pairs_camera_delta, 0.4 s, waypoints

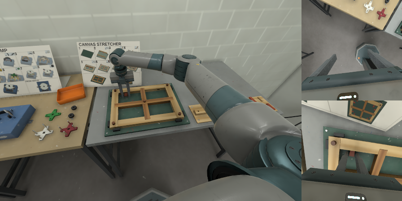R -163 -38 791, 0 69 72, 98 -13 12, 29. L -513 185 186, 0 69 72, 75 -48 45, 128. Base. Head -25 46. Camera 565, 0 -69 -72

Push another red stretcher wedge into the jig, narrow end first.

R: position x=+8 y=-22 z=-24 | L: position x=+0 y=+0 z=+0 rotation rx=+0.0 ry=-0.1 rz=+0.1 | base forward=+0 left=+0 turn_left=+0.0
